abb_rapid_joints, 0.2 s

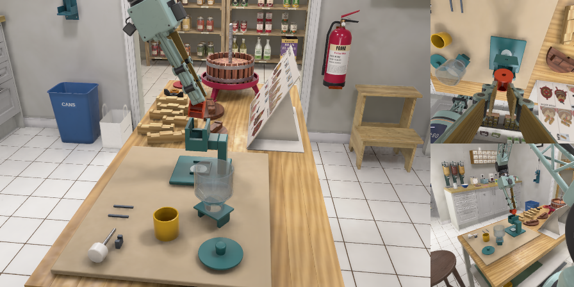R joints 27 55 75 -11 74 -21, 725 -426 248, -44 2 -90, -3 -100 -1, 24. Torso joints 257. Camera 597 487 569, 8 -89 -45, -100 -9 1
MoveAbsJ [27.2,55.2,74.8,-10.9,74.3,-20.6], vmax, fine, tool0;
g_MoveTo 24.2;
Set_torso [257.3];

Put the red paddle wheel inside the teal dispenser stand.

MoveAbsJ [27.1,55.5,75.1,-11.6,73.8,-20.2], vmax, fine, tool0;
g_MoveTo 21.6;
